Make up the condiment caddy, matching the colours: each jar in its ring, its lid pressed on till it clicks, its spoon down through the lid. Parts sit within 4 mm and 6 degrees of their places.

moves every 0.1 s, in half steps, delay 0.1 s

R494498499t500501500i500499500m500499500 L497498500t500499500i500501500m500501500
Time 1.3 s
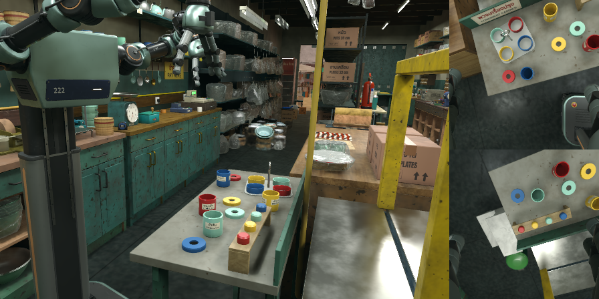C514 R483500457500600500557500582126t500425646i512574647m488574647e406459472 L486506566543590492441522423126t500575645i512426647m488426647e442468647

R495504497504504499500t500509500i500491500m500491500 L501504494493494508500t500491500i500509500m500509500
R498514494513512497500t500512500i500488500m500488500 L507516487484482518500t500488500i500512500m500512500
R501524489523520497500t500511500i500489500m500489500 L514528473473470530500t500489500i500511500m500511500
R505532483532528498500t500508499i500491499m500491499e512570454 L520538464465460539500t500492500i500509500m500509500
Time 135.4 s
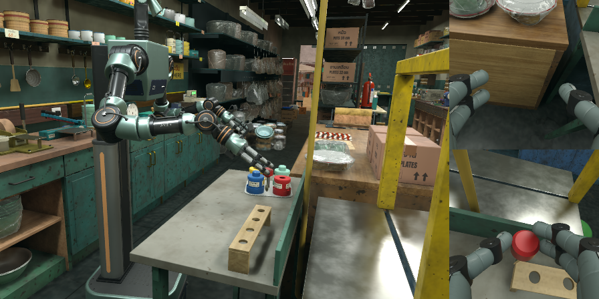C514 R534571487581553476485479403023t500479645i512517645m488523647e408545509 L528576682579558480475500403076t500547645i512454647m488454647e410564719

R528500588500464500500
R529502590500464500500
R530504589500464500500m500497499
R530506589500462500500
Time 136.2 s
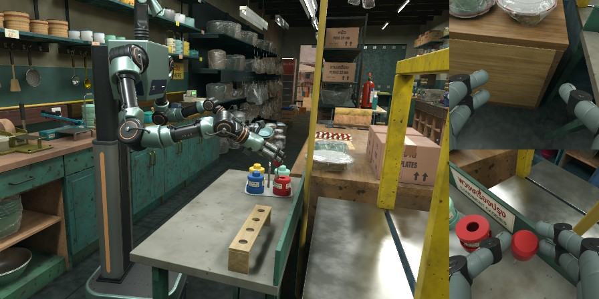C514 R549574528581553524540480411026t500478646i512520646m488522647e424556526 L528576682579558480475500403076t500547645i512454647m488454647e410564719

R532506590500464500500t500503499i500499500
R529506584499464498500
R524506571499470498500
R518504555500476500500m500496499
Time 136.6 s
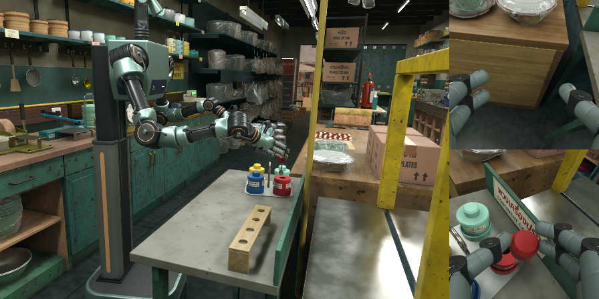C514 R556575546573553544561479424025t500478646i512519646m488522647e437557536 L528576682579558480475500403076t500547645i512454647m488454647e409564719

R508502529
R501498507500496500500
R497498500
hold
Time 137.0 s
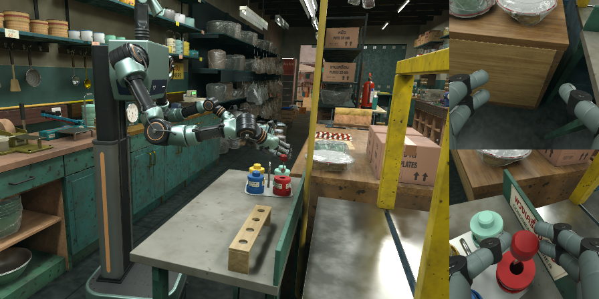C514 R559576554567553552569479431025t500478646i512519646m488522647e442555540 L528576682579558480475500403076t500547645i512454647m488454647e409563719

R497498500
hold
R497504500498500501500
R497514497496500501500
R497526497
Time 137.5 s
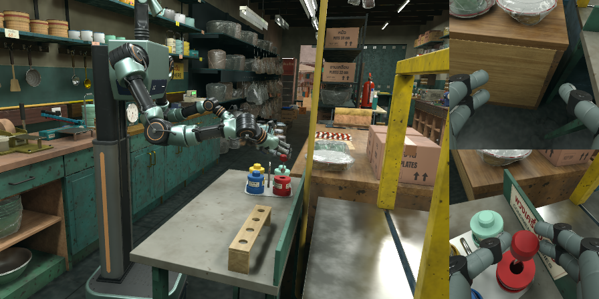C514 R559577554567553552570479431025t500478646i512519646m488522647e442555540 L528576682579558480475500403076t500547645i512454647m488454647e409563719

R497532500
R498536501
R497538500
R497540500
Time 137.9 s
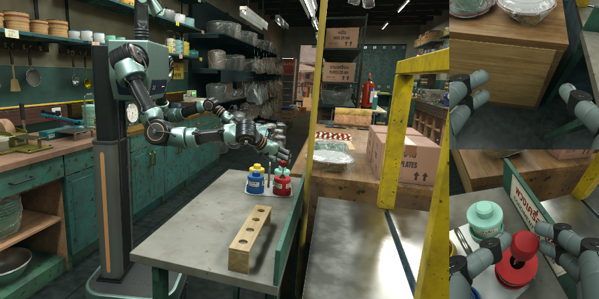C514 R559583553567554551570478432025t500478646i512519646m488522647e442556541 L528576682579558480475500403076t500547645i512454647m488454647e409564719

R498542501
R498538501
R497528500
R497514500
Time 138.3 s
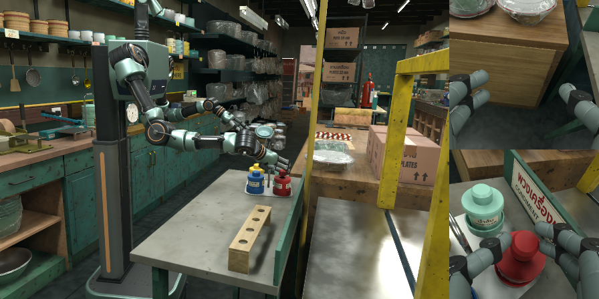C514 R559593554567554551570478432025t500478646i512519646m488522647e442556543 L528576682579558480475500403076t500547645i512454647m488454647e409564719

R497504500
hold
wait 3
R497498497
hold
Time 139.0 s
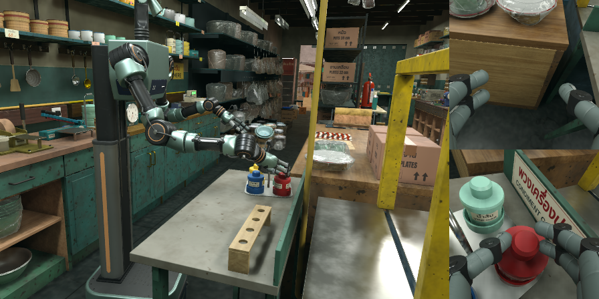C514 R559595553567554551570478432025t500478646i512519646m488522647e442556543 L528576682579558480475500403076t500547645i512454647m488454647e409564719

R499498498
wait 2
Rm500498500
R498496501t500501500m500499500
Rt500499500i500501500m500501500
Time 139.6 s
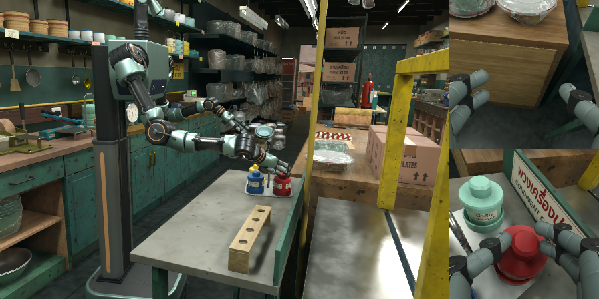C514 R559595553567554551570478432025t500478646i512519646m488523647e442556543 L528576682579558480475500403076t500547645i512454647m488454647e409564719

R496494498t500497500i500503500m500502500
R488476492t500496500i500504500m500503500
R480454485t500495500i500505500m500504500
R471430480t500491500i500510500m500508500
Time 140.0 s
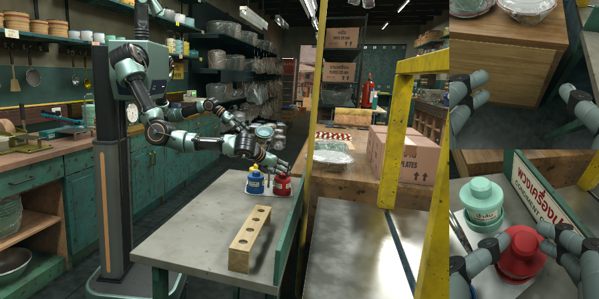C514 R558593552567554551569478431030t500476646i512521646m488525647e441557542 L529576682579558480475500403076t500547645i512454647m488454647e409564719

R466414476m500506500
R466402476
R467404478500500500500i500503500
R473420483
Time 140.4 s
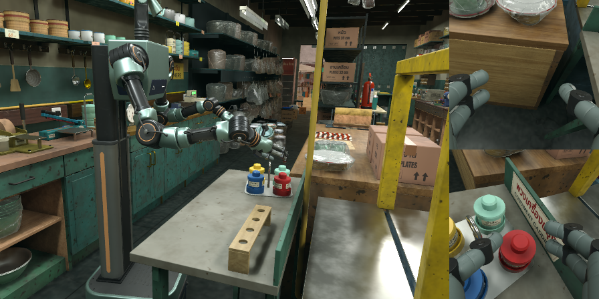C514 R552576548567554550569478431046t500468646i512530646m488531647e435556534 L528576682579558479475500403076t500547645i512454647m488454647e409563719

R479438486
R489464493
hold
hold
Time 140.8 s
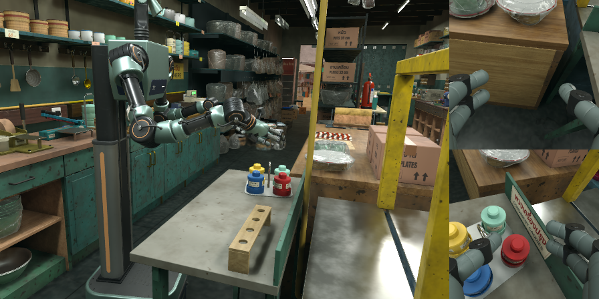C514 R548563545567555550569478431047t500467646i512531646m488532647e433553527 L528576682579558480475500403076t500547645i512454647m488454647e409564719

hold
hold
hold
hold
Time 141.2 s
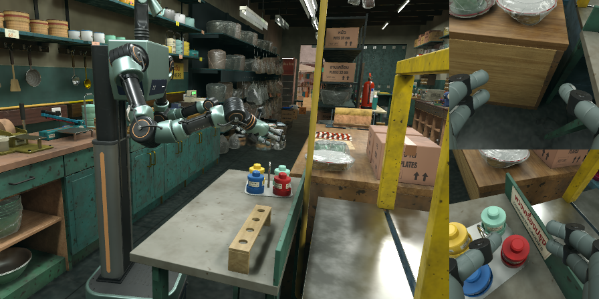C514 R548563545567554550569478431047t500467646i512531646m488532647e433553527 L528576682579558480475500403076t500547645i512454647m488454647e409564719

hold
hold
hold
hold
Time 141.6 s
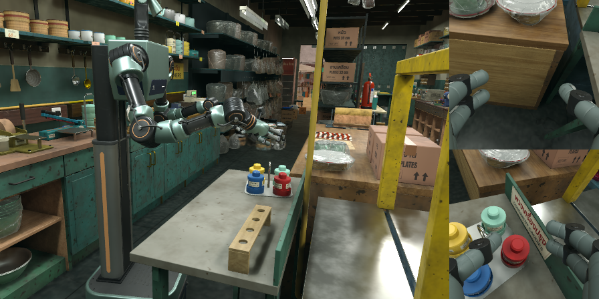C514 R548563545567554550569478431047t500467646i512531646m488532647e433553527 L528576682579558480475500403076t500547645i512454647m488454647e409564719

done
